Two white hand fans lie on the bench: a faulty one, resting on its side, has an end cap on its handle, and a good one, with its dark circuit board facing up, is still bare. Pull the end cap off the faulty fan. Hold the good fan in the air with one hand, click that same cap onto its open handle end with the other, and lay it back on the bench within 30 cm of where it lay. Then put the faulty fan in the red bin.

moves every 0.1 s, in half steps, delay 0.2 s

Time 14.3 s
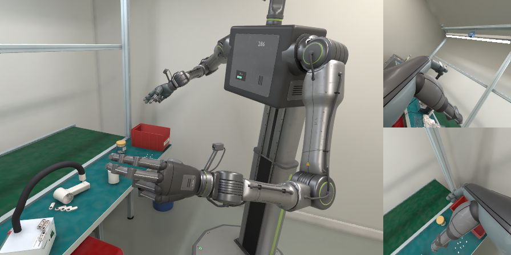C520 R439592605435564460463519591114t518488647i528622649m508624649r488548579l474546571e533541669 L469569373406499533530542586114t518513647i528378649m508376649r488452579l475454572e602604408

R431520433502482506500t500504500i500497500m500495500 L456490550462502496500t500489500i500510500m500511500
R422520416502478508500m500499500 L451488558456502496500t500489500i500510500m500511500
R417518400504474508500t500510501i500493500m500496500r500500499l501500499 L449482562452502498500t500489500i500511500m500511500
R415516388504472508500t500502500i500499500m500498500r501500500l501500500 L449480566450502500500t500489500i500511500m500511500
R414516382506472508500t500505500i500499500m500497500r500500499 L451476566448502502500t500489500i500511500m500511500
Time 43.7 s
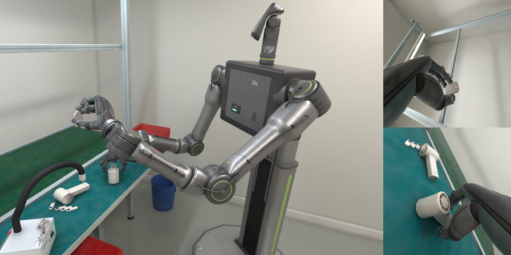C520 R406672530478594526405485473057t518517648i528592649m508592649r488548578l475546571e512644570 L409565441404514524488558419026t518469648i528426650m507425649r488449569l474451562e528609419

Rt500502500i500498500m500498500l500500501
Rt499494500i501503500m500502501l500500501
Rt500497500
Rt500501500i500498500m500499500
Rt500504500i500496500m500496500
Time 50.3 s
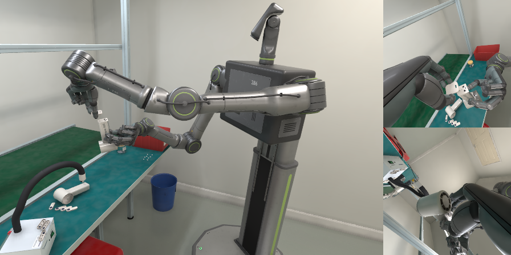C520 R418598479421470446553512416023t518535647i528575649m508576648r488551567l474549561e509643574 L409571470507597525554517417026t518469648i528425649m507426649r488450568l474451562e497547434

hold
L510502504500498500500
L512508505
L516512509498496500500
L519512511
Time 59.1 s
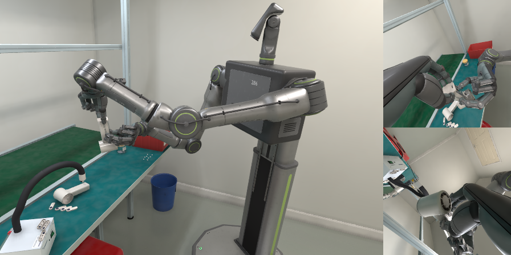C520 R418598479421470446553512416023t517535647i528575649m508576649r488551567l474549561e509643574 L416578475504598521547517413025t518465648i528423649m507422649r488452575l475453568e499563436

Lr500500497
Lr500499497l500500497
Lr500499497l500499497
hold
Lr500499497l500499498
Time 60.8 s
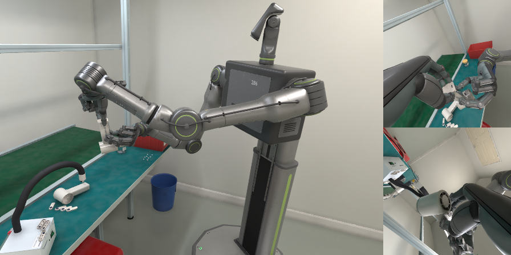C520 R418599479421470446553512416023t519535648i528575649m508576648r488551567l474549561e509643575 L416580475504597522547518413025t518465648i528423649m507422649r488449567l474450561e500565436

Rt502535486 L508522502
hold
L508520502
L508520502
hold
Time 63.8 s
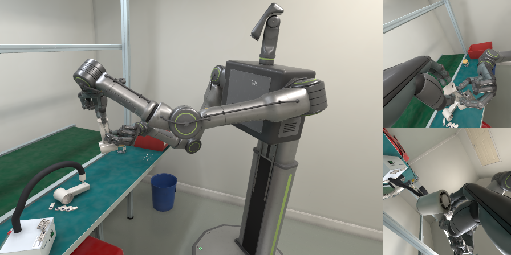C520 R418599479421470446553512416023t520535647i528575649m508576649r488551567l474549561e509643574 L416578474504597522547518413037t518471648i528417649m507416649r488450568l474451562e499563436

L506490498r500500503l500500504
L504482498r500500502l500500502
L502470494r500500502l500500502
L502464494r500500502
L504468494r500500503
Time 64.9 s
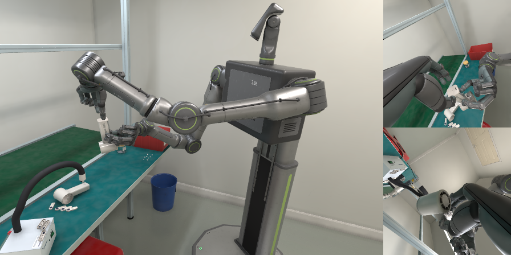C520 R418598479421470446553512416023t520535647i528575649m508576649r488551567l474549561e509643574 L416572473505597522547518413042t518474647i528414649m508414649r488452578l475453571e499559435

R485530517503512476500 L504492498
R479538523503516470500 L504490498502500500500
R473546531500522464500 L502490496
R470552537498526460500 L502488496
R470552541496528458500 L502488496
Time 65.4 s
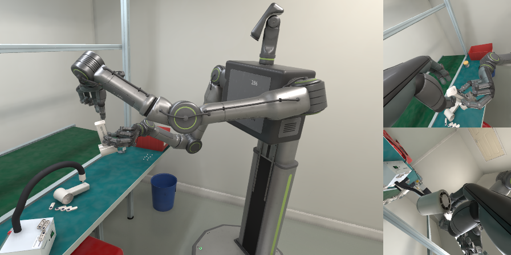C520 R416603481416479450550508414023t520535647i528575649m508576649r488551567l474549561e510643575 L416572473505597522547518413042t518474647i528414649m508414649r488452578l475453571e498558435

R472550545494530456500 L504488496502500500500
R474546547490532458500 L504488496
R474546549488532459500 L504488496
R476544547488534459500 L504488498
R476544547488534459500 L504488498502500500500
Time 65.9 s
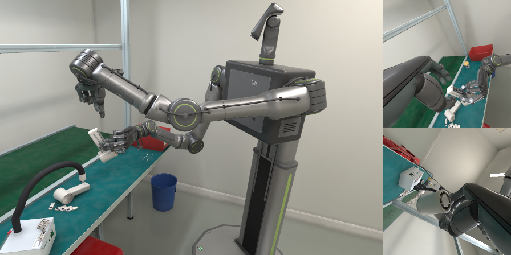C520 R409615490406503466533493406023t520535647i528575649m508576649r488551567l474549561e513644577 L415570473505597523547519413042t518474647i528414649m508414649r488452578l475453571e498556434

R478542545488534461500 L504488498
R478542543488534461500 L504488496
R480542541488534461500 L504490496
R480542539488536461500 L504490498
R482540539488536461500 L504490498
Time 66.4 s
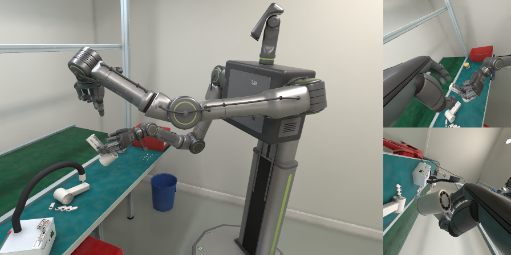C520 R404624499405525484511480403023t520535648i528575649m508575649r488551567l474549561e515645578 L415568472505597524547519414042t518474647i528414649m508414649r488452578l475453571e498554433

R484540537490538462500 L506490498
R488540537490538462500 L506492498
R490540537488538465500 L506492498
R492540538488538465500 L506492498
R494540538488540465500
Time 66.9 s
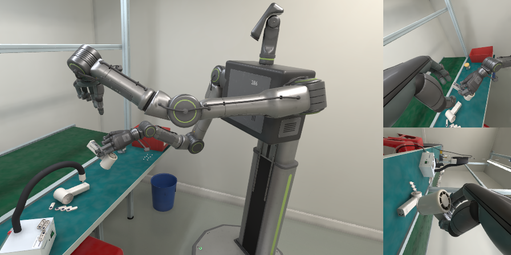C520 R400634508413550503482473405023t520535648i528575649m508575649r488551567l474549561e513644576 L415567472505597524547519414042t518474647i528414649m508414649r488452578l475453571e498553433

R498540536488540465500t504535486 L504492500
R502540534486540467500 L504492500
R506542534486540467500
R508542534487540469500 L506492500
R510542534487542469500 L506492500
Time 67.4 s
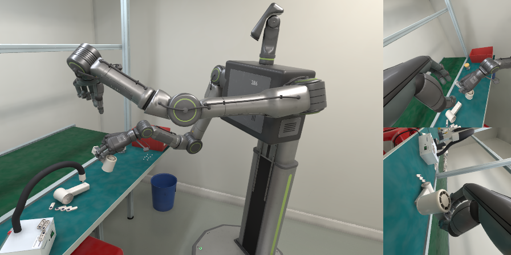C520 R399645517433572519449474418023t521535648i528575649m508575648r488551567l474549561e510643574 L415566472505597524547519414042t518474647i528414649m508414649r488452578l475453571e498552433

R512540533487542471500 L506492500498500500500
R513540531487542473500 L506492500
R515540531487542473500
R515540529487540475500 L506492500
R515538527489538478500 L506492500
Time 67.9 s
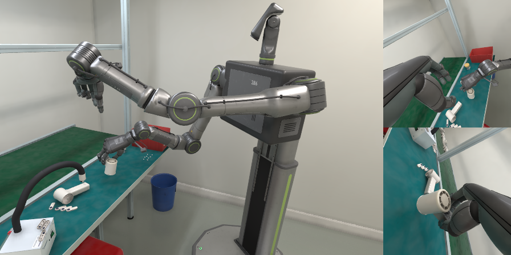C520 R401654523454585526426480436023t522535648i528575649m508575648r488551567l474549561e508643573 L415565472505597524547519414042t518474647i528414649m508414649r488452578l475453571e497551433

R515538523491534480500 L506492500
R515540519493530484500 L506492500498500502500
R513544513495524488500 L506490500
R510546510498518492500t501535486 L506490500
R508542506 L506490500
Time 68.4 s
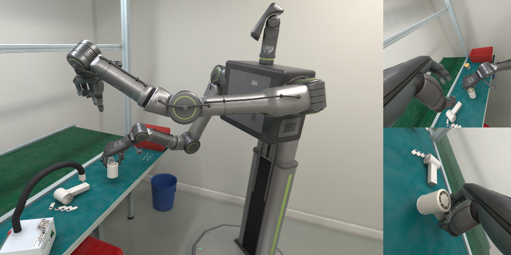C520 R405663529477593528409489460022t522535648i528575649m508575648r488551567l474549561e507642572 L415564472505597523547518413042t518474647i528414649m508414649r488452578l475453571e497550433

R506534504
R504520502
hold
hold
hold
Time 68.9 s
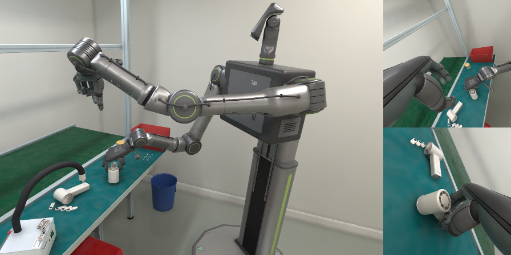C520 R406672531483594528406492468023t521535648i528575649m508575648r488551567l474549561e509643571 L415562472505597523547518413042t518474647i528414649m508414649r488452578l475453571e497549433

hold
R502498498t500518495i499491498m499492497
Rt501500500i500499500m500499500
Rt500499500i500501500m500501500
hold
Rt500501500i500501500m500501500
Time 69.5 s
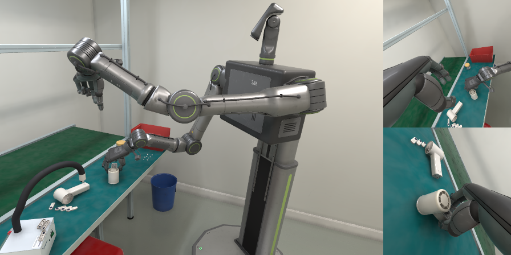C520 R406673531482594528406492468024t521534648i528576649m507575649r488551567l474549561e509643571 L415562472505597523547518413042t518474647i528414649m508414649r488452578l475453571e497549433

Rt500500499i500501500m500501500
R504496500t500496500i500505500m500505500r500500501l500500501
Rt498492500i500509500m500510500r500497503l501498503
Rt497490500i500511500m500511500r500498507l501498507
Rm500508500r500499505l501499504
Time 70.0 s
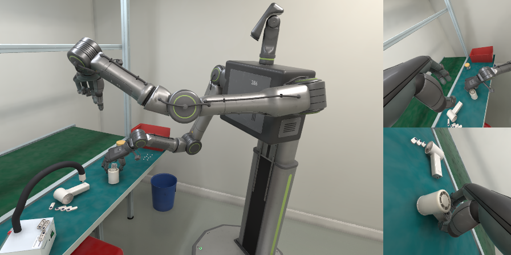C520 R406672531482594528406492468029t522531648i528579649m508578649r488551567l474549561e509643571 L415562472505597523547518413042t518474647i528414649m508414649r488452578l475453571e497549433

R502498500m500504500r500500503l500500502
Rt499499500r500500502l500500502
Rr500500502
Rr500500502
R504486496r500500502l501500502
R506468492r500500502
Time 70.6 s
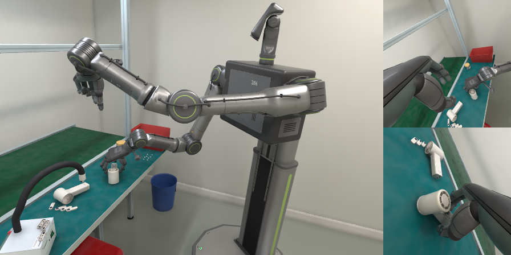C520 R406672531482594528406492468050t518521648i528590649m508589649r488548574l474547568e509643571 L415562472505597523547518413042t518474647i528414649m508414649r488452578l475453571e497549433

R501446488496504500500r500500502l501500502
R493432486490510500500r500500502
R476428493484520501500l500499501
R458436500478528501500
R442448507474534499500
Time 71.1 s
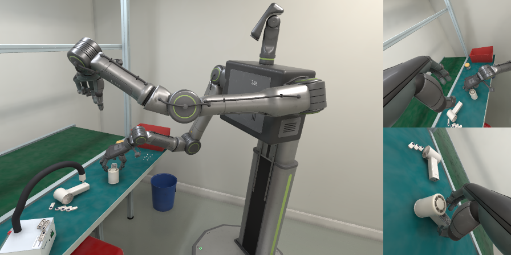C520 R406666529483595527405491469050t518521648i528590649m508590649r488548577l475547570e507643570 L415562472505597523547518413042t518474647i528414649m508414649r488452578l475453571e497549433

R434458507472536499500
R432466503470538499500
R434470491470538499500
R437476471468538496500
R441484447468536494500 L506496498
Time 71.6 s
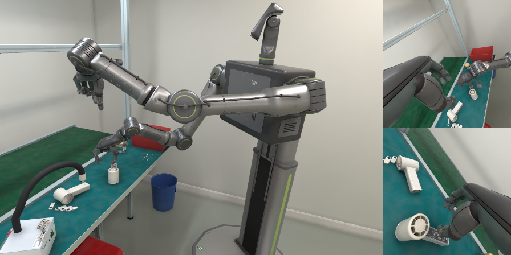C520 R395657529487598513401488492050t518521648i528590649m508590649r488548578l474546571e494636572 L415562472505597523547518413042t518474647i528414649m508414649r488452578l475453571e497549433

R448492422467534490500
R457498402467532490500
R465500396467532488500
R471502403469532489500
R476500419472532491500
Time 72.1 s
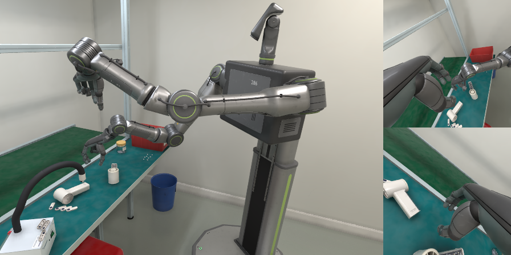C520 R384655518494600494402495519050t518521648i528590649m508590649r488548578l474546571e481629564 L415562472505597523547518413042t518474647i528414649m508414649r488452578l475453571e497549433

R479500437474532493500
R482502449478530495500
R482506459480526497500
R484514467486520497500
R489524473490514498500
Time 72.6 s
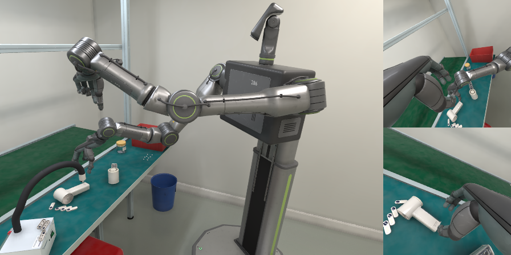C520 R378656502497597475408507539050t518521648i528590649m508590649r488548578l474546571e475622552 L415562472505597523547518413042t518474647i528414649m508414649r488452578l475453571e497549433

R495526480494510498500
R499518488
hold
L506498500
hold
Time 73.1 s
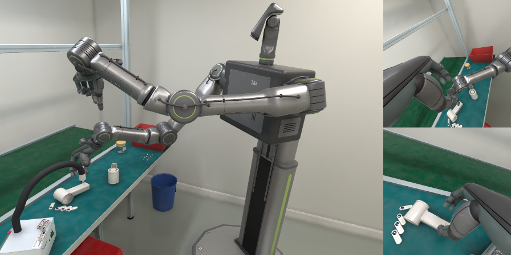C520 R376660496496595469413512548050t518521648i528590649m508590649r488548578l474546571e474620547 L415562472505597523547518413042t518474647i528414649m508414649r488452578l475453571e497549433

hold
R504512494t500497500i500504500m500504500
R503526488500502500500t500496500
R503542482
R501550478498504500500
R501552480
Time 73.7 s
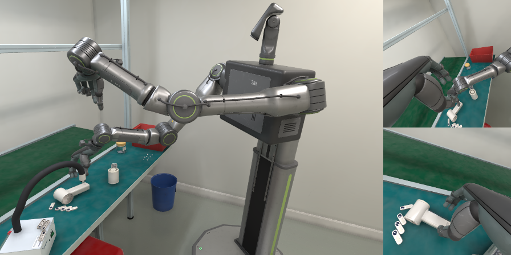C520 R376662495496595469413512548055t518519648i528592649m508592649r488548578l474546571e474620546 L415562472505597523547518413042t518474647i528414649m508414649r488452578l475453571e497549433

R501548482
R501540484
R503530488
R504518492
hold
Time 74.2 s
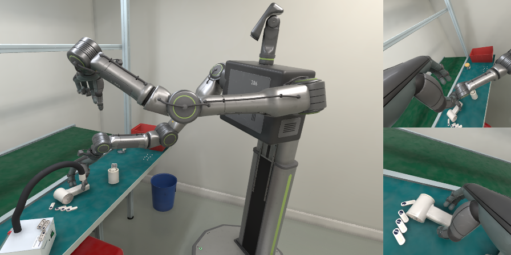C520 R375672492496595468414513550058t518518648i528593649m508593649r488548578l474546571e475620543 L415562472505597523547518413042t518474647i528414649m508414649r488452578l475453571e497549433

hold
R502498500
hold
hold
Rt500503500i500498500m500498500
Rt500506500i500495500m500495500
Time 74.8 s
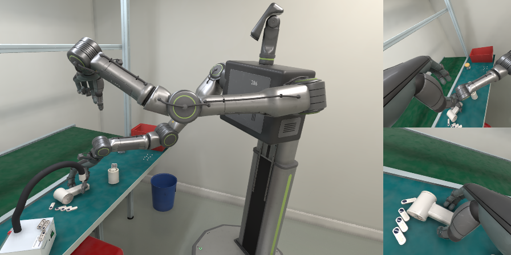C520 R375675491496595468414513550058t518518648i528593649m508593649r488548578l474546571e475620542 L415562472505597523547518413042t518474647i528414649m508414649r488452578l475453571e497549433

Ri500495500
Rt500504500i500494500m500495500
Rt500503500i500494500m500495500
Rt500503500i500494500m500495500
Rt499503500i500494500m500495500
Rt499503500i500494500m500495500
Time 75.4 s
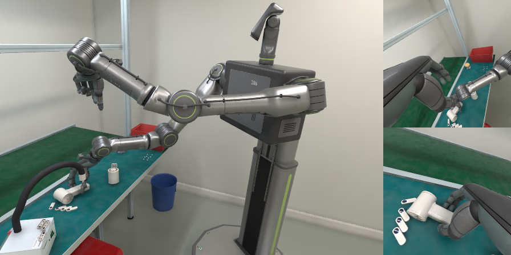C520 R375675491496595468414513550045t518524648i528586649m508587649r488548578l474546571e475620542 L415562472505597523547518413042t518474647i528414649m508414649r488452578l475453571e497549433

Rt500504500i500499499m500495500
Rt500504500m500495500
Rt500505499i500495499m500498499
Rt502519496i499488498m499491497r500500498l501501498
Rt503532490i498482496m499485494r500500496l501501497
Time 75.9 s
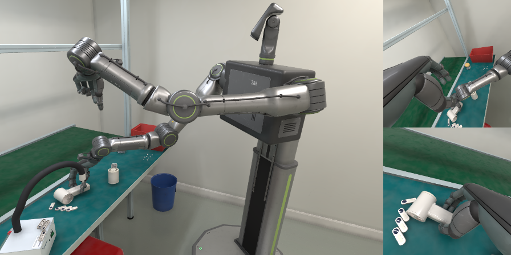C520 R375675491495595468414513550036t518527648i528582649m508581649r488548578l474546571e475620542 L415562472505597523547518413042t518474647i528414649m508414649r488452578l475453571e497549433

Rt504536487i497481494m499483492
R504494500t504537487i497480494m499482493r500500497l501501497
R502480500r500500497l501501497
R502464504i498479494r500500497
R501446520498496498500r500501497l500500497
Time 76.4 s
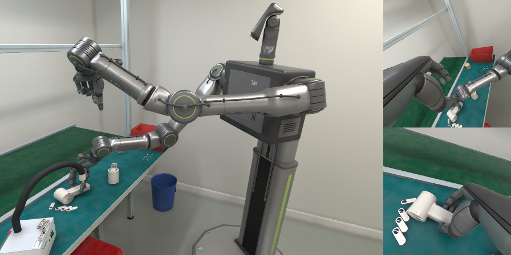C520 R375675491495595468414513550032t518529648i528579649m507579649r488548574l475547567e475620542 L415562472505597523547518413042t518474647i528414649m508414649r488452578l475453571e497549433

R502436544498492496500t503536487r500501497l500500497
R506434580494482492500
R511442608492472490500r500501497l500501497
R520450631492464490500
R531454641492456492500
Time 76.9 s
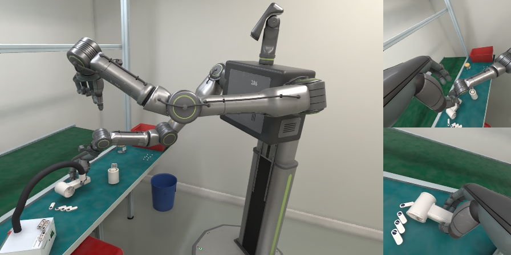C520 R375666496498594467413515547032t517529648i529579650m507580649r488549570l475548563e474620548 L415562472505597523547518413042t518474647i528414649m508414649r488452578l475453571e497549433

R541454642494452492500r499501498l500501499
R547454642496450494500
R553454640496450494500
R557454639498450496500
R561454637498450496500
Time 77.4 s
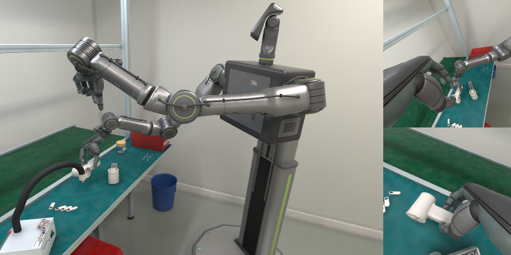C520 R380658519511593464405520524032t517529648i529579650m507580649r488550567l474549561e473622578 L414562472505597523547518413042t518474647i528414649m508414649r488452578l475453571e497549433

R563452637500452496500
R562450635500452494500
R564448633500454494500
R564448631500456494500
R566446631502456494500
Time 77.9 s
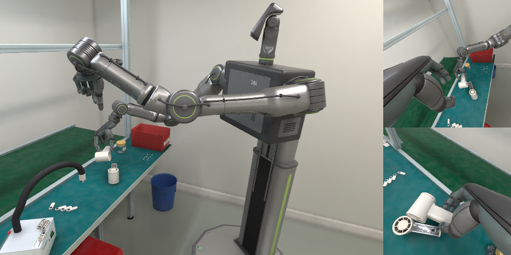C520 R393649549525592471403523489032t517529648i529579650m507580649r488550566l474550560e477613611 L415562472505597523547518413042t518474647i528414649m508414649r488452578l475453571e497549433

R566446631502458494500
R568444629502458494500
R568446629502458494500
R570448629502458494500t505536488i497479493r500501500
R570454631502458494500
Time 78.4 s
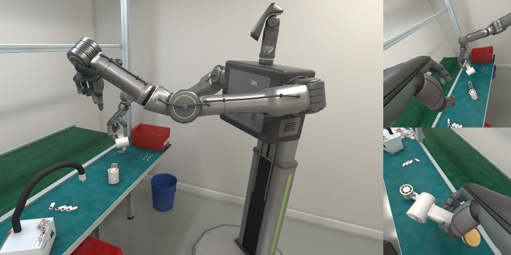C520 R406640575536591481411527462032t517529648i529579650m507580649r488550566l474550560e483596637 L415562472505597523547518413042t518474647i528414649m508414649r488452578l475453571e497549433

R572462631502456494500
R574472633504456494500
R574482633504456496500
R574490635504456496500
R572496633502456496500
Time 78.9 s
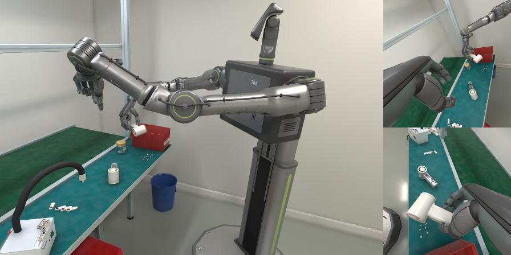C520 R418633598542591493425530441032t517529648i529579650m507580649r488551567l474550560e492573656 L415562472505597523547518413042t518474647i528414649m508414649r488452578l475453571e497549433

R568498627502460498500
R562496617502462500500
R555494604502466500500
R546492592500470500500
R540492576500474500500
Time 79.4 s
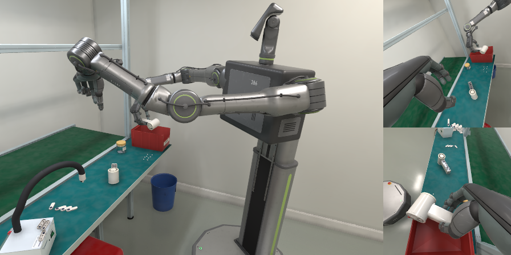C520 R432632624543590507446532422032t517529648i529579650m507580649r488551567l474550560e500556664 L415562472505597523547518413042t518474647i528414649m508414649r488452578l475453571e497549433

R533490565500480502500
R524492543500486502500t505536487i496478492
hold
hold
hold
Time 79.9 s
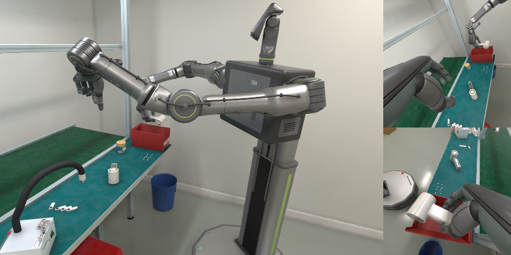C520 R439631641540590515461531414032t517529648i529579650m507580649r488551567l474550560e503546667 L415562472505597523547518413042t518474647i528414649m508414649r488452578l475453571e497549433

R504496500502500498500
hold
hold
hold
R508514500
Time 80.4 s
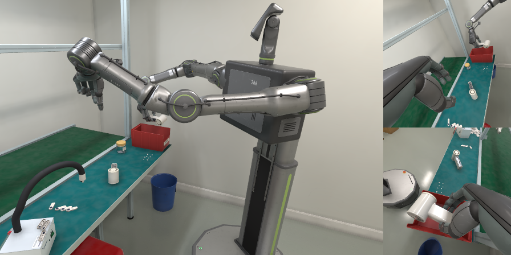C520 R440631643540590516463532413032t518529648i527579650m507579649r488551567l474550560e503546667 L415562472505597523547518413042t518474647i528414649m508414649r488452578l475453571e497549433

R510536500498500498500
R512562499496500498500
R514580499496500496500
R512596499
R508602500
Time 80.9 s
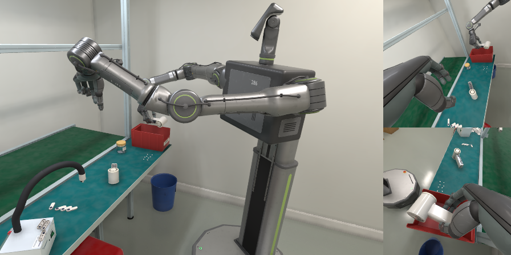C520 R441636643541590515463532413032t518529648i527579650m507579649r488551567l474550560e504552667 L415562472505597523547518413042t518474647i528414649m508414649r488452578l475453571e497549433

R506602498
R504598498
R504590498
R504580498
R504566498500500502500t503536487m500483493
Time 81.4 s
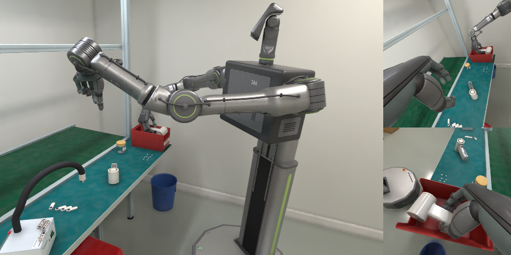C520 R442656643542590514463531412032t518529648i527579650m507579649r488551567l474550560e505574662 L415562472505597523547518413042t518474647i528414649m508414649r488452578l475453571e497549433

R504554498
R502540498
R502528498
R504516498
hold
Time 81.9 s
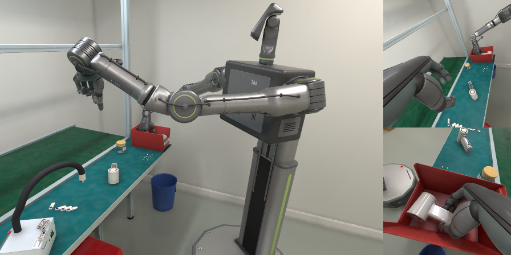C520 R442670643542590514463531412032t517529648i527579649m507579649r488551567l474550560e505586657 L415562472505597523547518413042t518474647i528414649m508414649r488452578l475453571e497549433

hold
hold
R502498500t503527492i499483495m500487495
Rt501509498i500494499m500496499
Rt500499500i500501500m500501500
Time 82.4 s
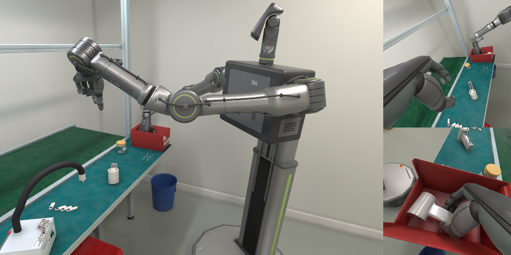C520 R442672643542590514463531412032t517529648i527579649m507579649r488551567l474550560e505588656 L415562472505597523547518413042t518474647i528414649m508414649r488452578l475453571e497549433

hold
Ri499501500m500501500
Rt500500499i499501500
Rt500498500i499503500m500503500
Rt501495500i500507500m500506500r500498503l501498502
